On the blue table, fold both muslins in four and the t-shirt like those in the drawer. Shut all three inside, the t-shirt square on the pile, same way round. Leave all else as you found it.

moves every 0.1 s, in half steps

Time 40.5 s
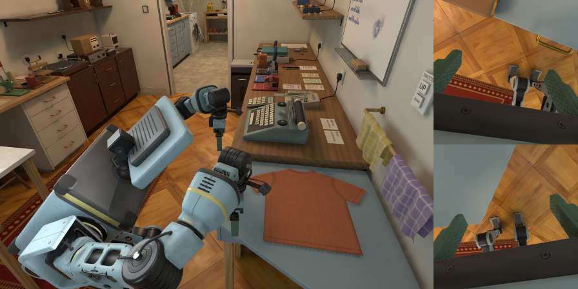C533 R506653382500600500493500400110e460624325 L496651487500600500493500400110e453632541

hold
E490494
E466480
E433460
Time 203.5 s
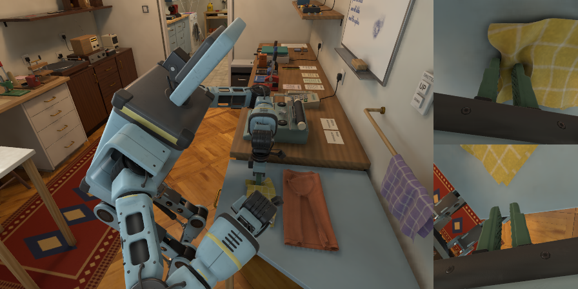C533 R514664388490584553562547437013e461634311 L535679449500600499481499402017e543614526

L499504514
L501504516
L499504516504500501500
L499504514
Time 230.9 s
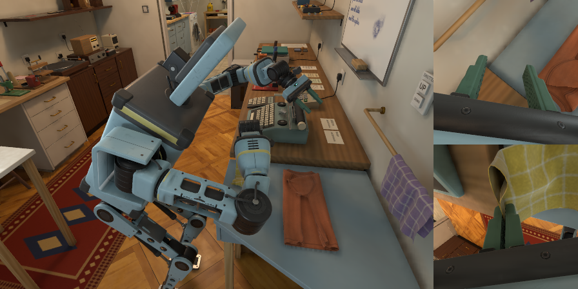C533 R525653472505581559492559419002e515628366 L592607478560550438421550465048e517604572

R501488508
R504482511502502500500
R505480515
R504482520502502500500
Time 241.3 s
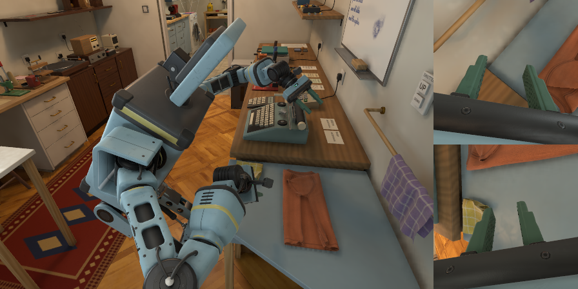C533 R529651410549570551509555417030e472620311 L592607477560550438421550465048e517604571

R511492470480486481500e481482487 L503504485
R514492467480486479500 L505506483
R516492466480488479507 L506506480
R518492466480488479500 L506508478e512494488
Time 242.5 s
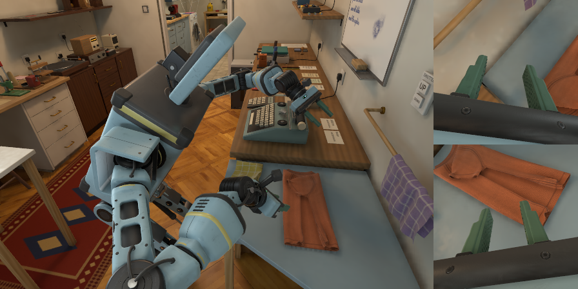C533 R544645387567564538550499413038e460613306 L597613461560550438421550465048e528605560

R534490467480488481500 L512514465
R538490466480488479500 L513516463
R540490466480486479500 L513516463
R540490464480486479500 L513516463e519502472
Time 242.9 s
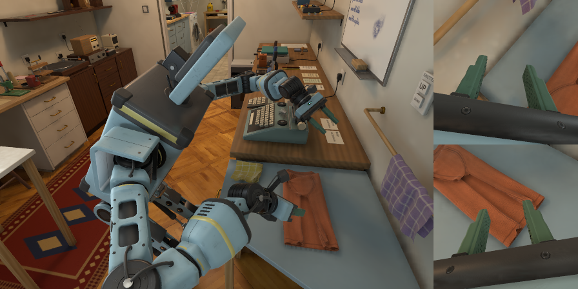C533 R553643380572559536557478421044e458612306 L600617453560550438421550464048e532607553

R540490464480486479500e498496498 L513516461e520500468
R542490466482488479500 L515516459
R544488465482488479506 L515514459
R542492466483488483500 L515520461
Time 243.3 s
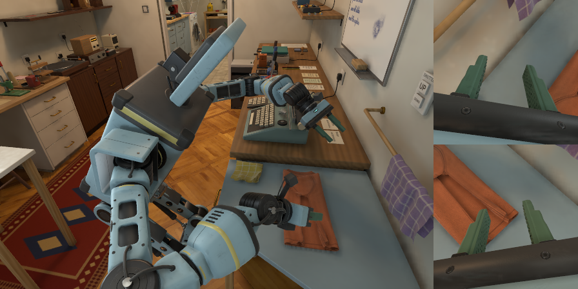C533 R562641372577553535560458432050e458612305 L603620444560550437421550465048e537608546

R544490465485492486500 L517518458
R551492466493496493500 L516520456
R560492464 L519524452
R570494462 L522526445
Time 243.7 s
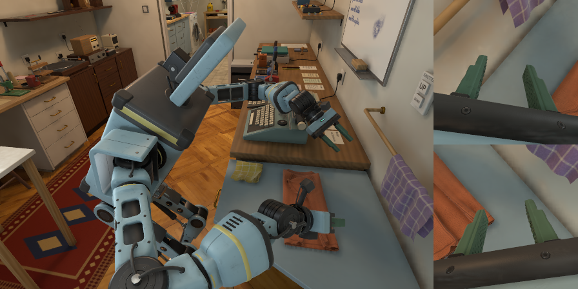C533 R573639364579551535560450438050e463611307 L607625434560550438421550464048e540610536

R576492461 L523528441
R582492460e553494523 L525530438e515506438
R586492461e558496528 L527530436
R585492464e563502533 L527528436
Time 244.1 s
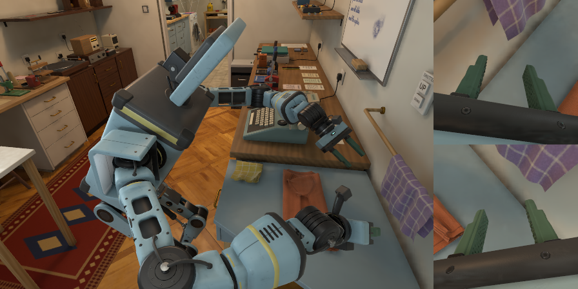C533 R591637355579550535560450437050e475611312 L613631420560550437421550464048e544612522

R579496467e560508536 L524530443
R562496472e549508532 L520524456
R545496481e535506526 L514514467
R522498490e517502513 L507508482
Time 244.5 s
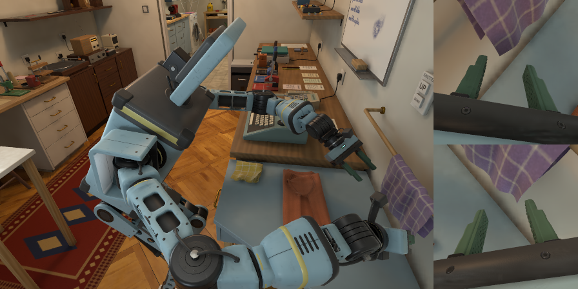C533 R605636349579550536560450438050e486612318 L617636409560550438421550465048e544614509

R507500497
hold
L498498500
L500500500
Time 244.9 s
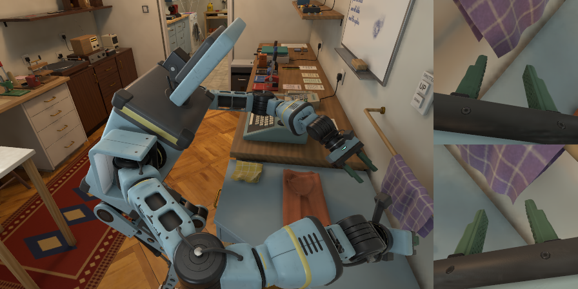C533 R606636349579550535560450437050e486612319 L617637409560550438421550464048e544614508

R504502499 L506500499
R508504500 L510500498
R514506501 L514500497
R518506499 L518502497
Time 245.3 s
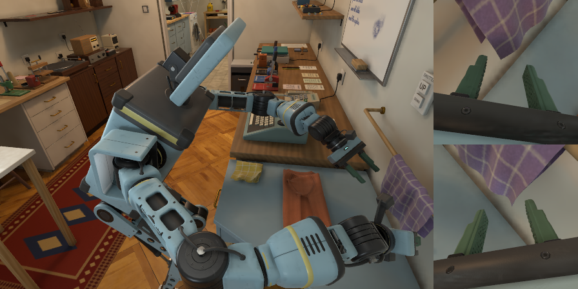C533 R608636349579550535560450437050e488613320 L620637408560550438421550464048e544614507

R518506499 L519504494
R518508501 L519506494
R519510503 L517508493
R521510504 L517510491
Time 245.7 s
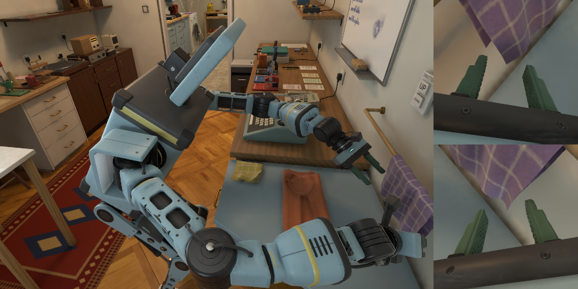C533 R612638349579550536560450437050e492614324 L624638407560550437421550464048e544615502

R519512505 L516512489
R518512509 L514512485
R516510509 L509510484
R512506512 L507508484
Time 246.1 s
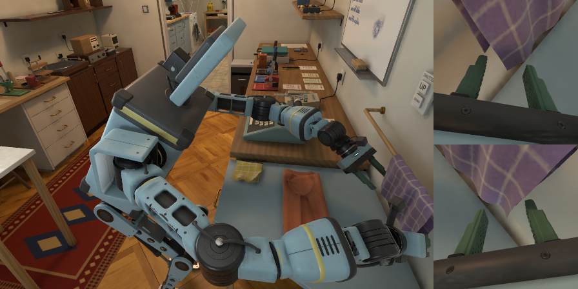C533 R616640351579550536560450437050e496616328 L626640404560550437421550464048e543615496

R508504509 L504504487
R503500507 L500500490
R501500506
hold
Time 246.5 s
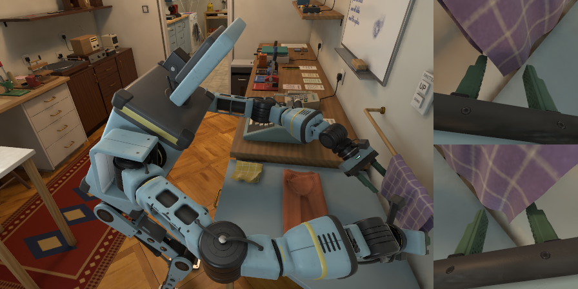C533 R618641353579550535560450437050e497616329 L627641401560550437421550464048e543616493

hold
hold
hold
R500500500500500500489 L500500500500500500491
hold
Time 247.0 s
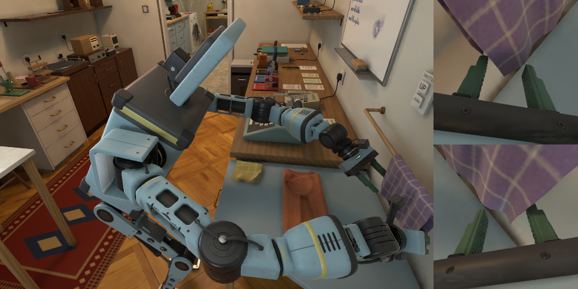C533 R618641353579550535560450437050e497616329 L627641402560550437421550464039e543616493

hold
hold
R500500500500500500490 L500500500500500500489
hold
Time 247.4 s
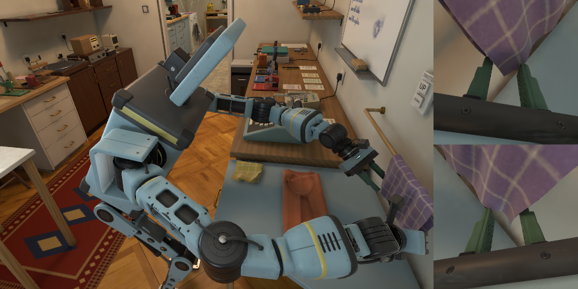C533 R618641353579550535560450437029e497616329 L627641402560550437421550464028e543616493

hold
hold
R500500500500500500489 L500500500500500500490
hold
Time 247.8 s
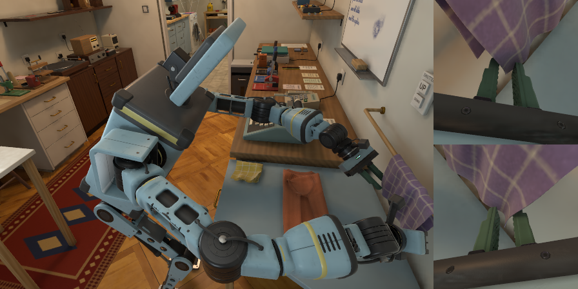C533 R618641353579550535560450437018e497616329 L627641402560550437421550464018e543616493

hold
hold
hold
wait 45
R500500500500500500491 L500500500500500500491
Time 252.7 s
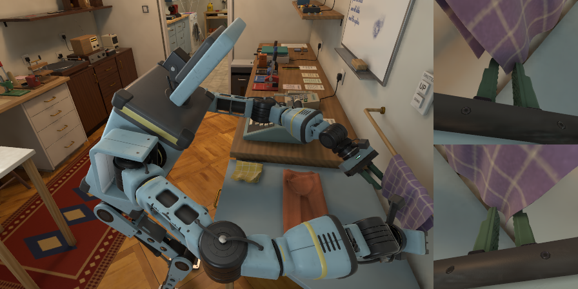C533 R618641353579550535560450437018e497616329 L627641402560550437421550464018e543616493

hold
hold
R500500500500500500497 L500500500500500500497
hold
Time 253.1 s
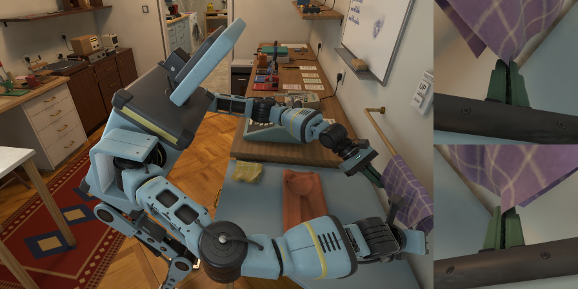C533 R618641353579550535560450437002e497616329 L627641402560550437421550464003e543616493

R500500500500500500507 L500500500500500500506
hold
hold
hold
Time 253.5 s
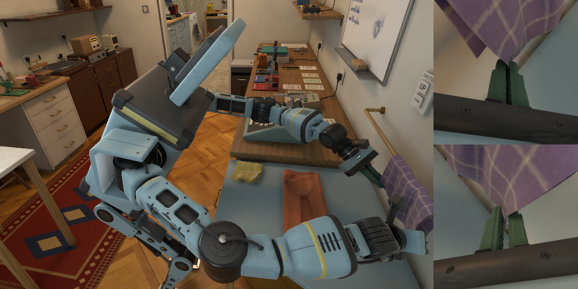C533 R618641353579550535560450437008e497616329 L627641402560550437421550464003e543616493

hold
hold
hold
R500500500500500500495 L500500500500500500495
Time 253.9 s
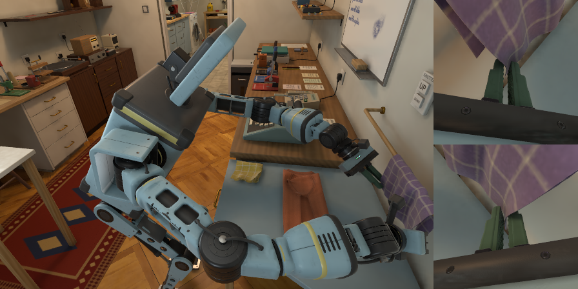C533 R618641353579550535560450437008e497616329 L627641402560550437421550464007e543616493

hold
hold
hold
hold
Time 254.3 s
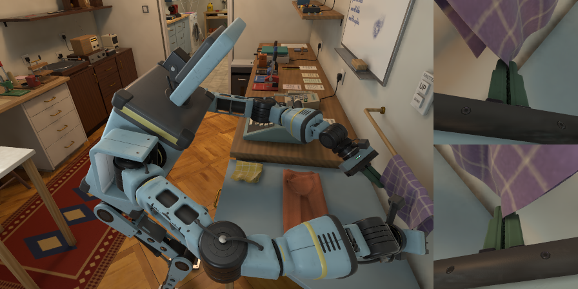C533 R618641353579550535560450437002e497616329 L627641402560550437421550464001e543616493

hold
hold
hold
hold
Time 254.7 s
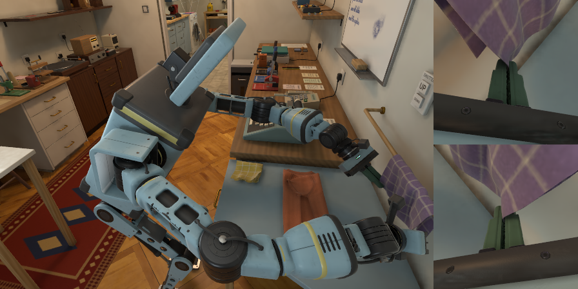C533 R618641353579550535560450437002e497616329 L627641402560550437421550464001e543616493

hold
hold
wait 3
R490494502 L490494500
R478490504 L478488502
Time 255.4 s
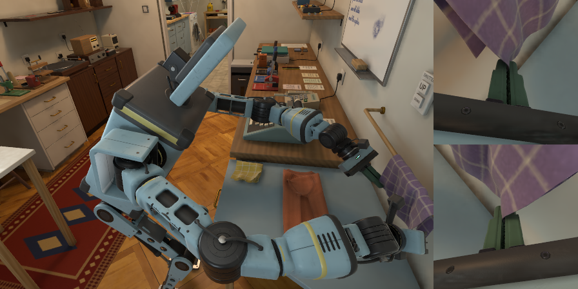C533 R617641353579550535560450437002e496616328 L626641402560550437421550464001e543615494

R469482506 L467482506
R463478507e467478467 L461476509
R459472508 L459470510e505482540
R459468508500500502500 L459466508500500502500
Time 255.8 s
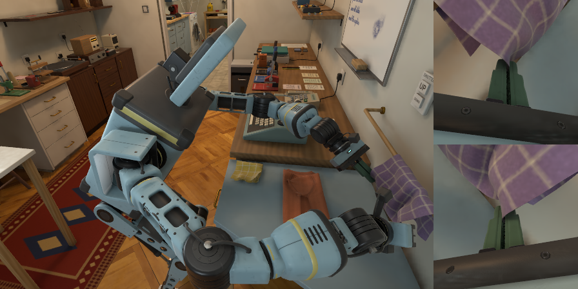C533 R609636354579550535560450437002e489611321 L618636403560550438421550464001e544613503

R461460507501500504500 L461458507501502504500
R464458505501500506500 L465458507501502506500
R467452506501500506500 L469454508501500506500
R469450506501500506500 L469452508501500506500
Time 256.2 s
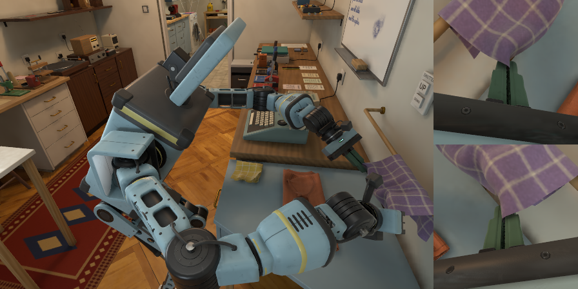C533 R601626356578553535561452437002e484606317 L610626405558552438420548465001e545608508

R469450506501500508500 L469450508501500508500
R471450508501498508500 L471448508501500508500
R474448505502498510500 L472450505502500510500
R474450505502500512500e494466501 L474450505502500512500e498460500
